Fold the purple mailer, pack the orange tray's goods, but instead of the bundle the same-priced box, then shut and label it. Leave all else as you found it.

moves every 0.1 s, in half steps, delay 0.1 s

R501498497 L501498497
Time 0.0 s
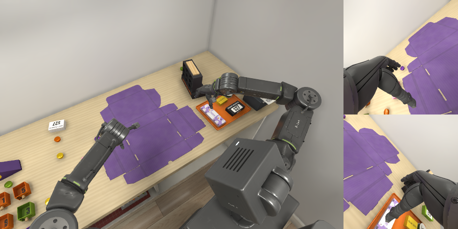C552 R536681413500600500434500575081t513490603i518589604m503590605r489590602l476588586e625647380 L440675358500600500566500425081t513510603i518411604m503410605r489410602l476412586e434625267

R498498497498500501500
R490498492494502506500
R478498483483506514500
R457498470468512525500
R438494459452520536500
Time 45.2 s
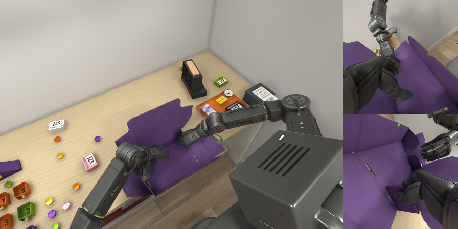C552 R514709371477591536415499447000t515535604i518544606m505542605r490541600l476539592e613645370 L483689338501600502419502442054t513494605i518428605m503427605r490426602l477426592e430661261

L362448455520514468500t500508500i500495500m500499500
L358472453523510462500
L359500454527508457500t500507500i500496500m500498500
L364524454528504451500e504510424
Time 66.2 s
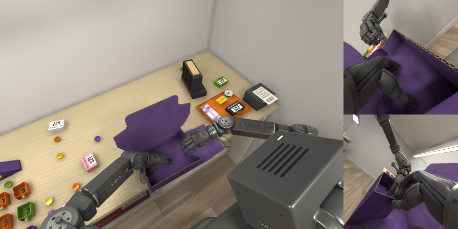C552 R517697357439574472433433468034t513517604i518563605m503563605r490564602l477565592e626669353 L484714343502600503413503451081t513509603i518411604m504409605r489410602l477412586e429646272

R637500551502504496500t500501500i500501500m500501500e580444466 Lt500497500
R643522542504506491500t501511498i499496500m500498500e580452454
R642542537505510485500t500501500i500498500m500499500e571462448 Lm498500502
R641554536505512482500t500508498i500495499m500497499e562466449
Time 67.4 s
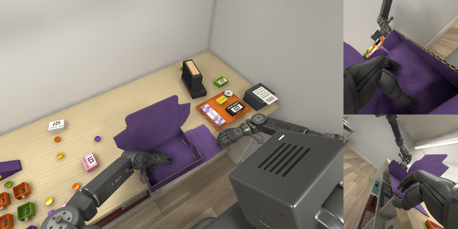C552 R559715370446582480423442472026t513520604i518559606m503558605r490560602l477561592e644664338 L484714343502600503413503451081t513510603i518411604m503410605r489410602l477412586e429646272

R469476484
R479458490
R487442494
R487426494e519446514
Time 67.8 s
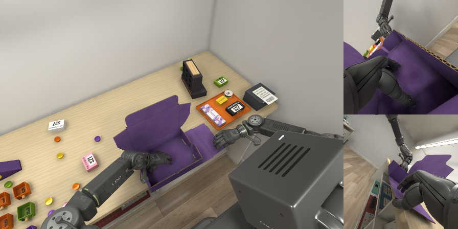C552 R554713367446582481423443472027t513519604i518559606m503558605r490560602l477561592e644663339 L484714343502600503413503451081t513510603i518411604m503411605r489410602l477412586e429646272

R477414491
R465406482
R448406474
R434410464t500502500 Lm499498502
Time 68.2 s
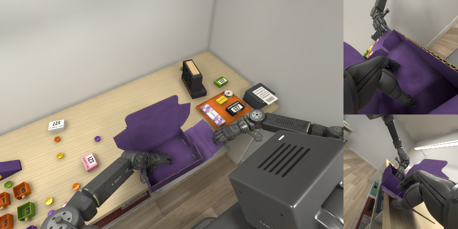C552 R551700366446582481423443472027t513519605i518559606m503558605r490560602l477561592e646655341 L484714343502600503413503451081t513510603i518411604m503411605r489410602l477412586e429647272

R421422458
R413434453
R409452451t500504499
R408466449
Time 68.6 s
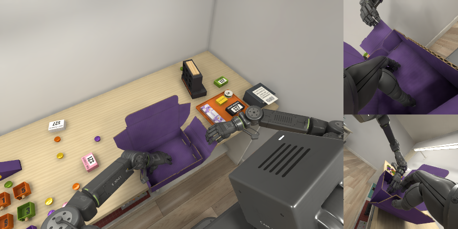C552 R540687359447582481423443472028t512518605i518559606m503558605r490560602l477561592e645653344 L484714343502600503413503451081t513510603i518411604m503410605r489410602l477412586e429647272

R413484453t500504499
R424498458t501503500e449542528
R436510467
R447514472
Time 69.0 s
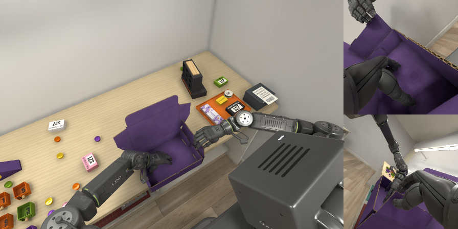C552 R526683351446582481423443472026t512520604i518559606m503558605r490560602l477561592e637660349 L484714343502600503413503451081t513509603i518411604m503410605r489410602l477412586e429647272

R461512480
hold
hold
R496504500
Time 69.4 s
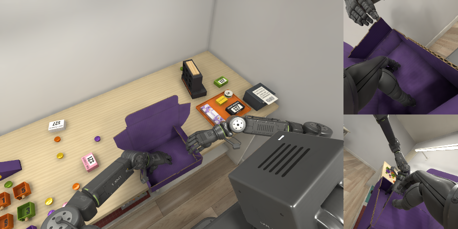C552 R519685347446582481423443472027t512519605i518559606m503558605r490560602l477561592e632664351 L484714343502600503413503451081t513509603i518411604m503410605r489410602l477412586e429647272

hold
hold
Rt502505499
hold
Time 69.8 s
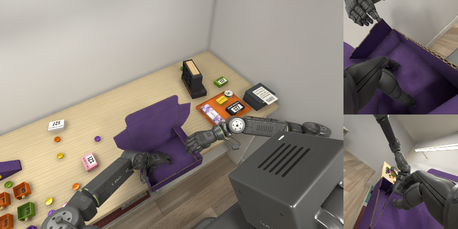C552 R519685347446582481423443472027t512519605i518559606m503558605r490560602l477561592e632664351 L484714343502600503413503451081t513509603i518411604m503410605r489410602l477412586e429647272

R504500507
R519496514 Lm499498501
R538492526
R564488540
R585486552 Lm499498502
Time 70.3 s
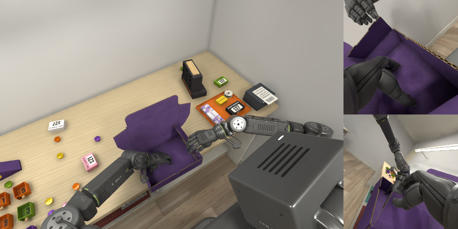C552 R521684348446582481423443472024t513522604i518559606m503558605r490560602l477561592e633663351 L484714343501600502413502451081t513509603i518411604m503410605r489410602l477412586e429646272

R600488560t500499500
R606494565t500494500i500504499m500505500r500504500l500504500e561414473
R605500571t500487500i500510499m500510500r500510500l500508500e550420475
R593508578500496500500t499483500i500513500m500514500r500513500l500511500e529460482 Lm499498503
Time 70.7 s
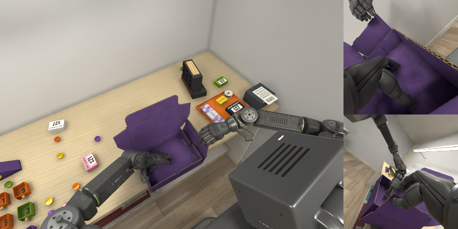C552 R535682356446582481423442472026t513521604i518559605m503559605r490560602l477562592e643653346 L484714343501600502413502451081t513509603i518411604m503410604r489410602l477412586e429646272

R570522588498492504500t499488500m500510500e497522492
R545534597497486507500i500505500
R528544603495484508500
R517548605497482507500l500501500e424586537
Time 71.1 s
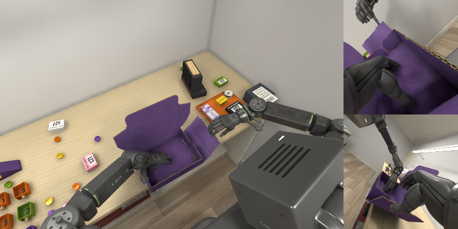C552 R547684369445581478425441470054t513506604i518572605m503573605r490573602l477573592e645652344 L484714343501600503413502451081t513509603i518411604m503410605r489410602l477412586e429646272

R512550604497482507500e413570546
R509546596497482507500l500502500e414546550
R506540579497484507500e428508555
R504528559e452478552
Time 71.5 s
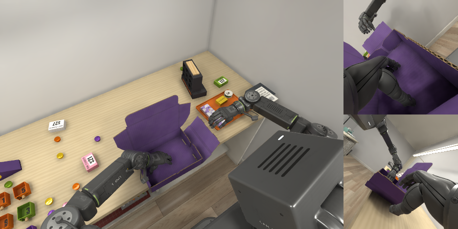C552 R549691384444578471431437465055t512505604i518573605m503573605r490573602l477574592e633665350 L484714343502600503413503451081t513509603i518411604m504410605r489410602l477412586e429646272

R505516537e478470536
Lt501497500
hold
Lm498498502
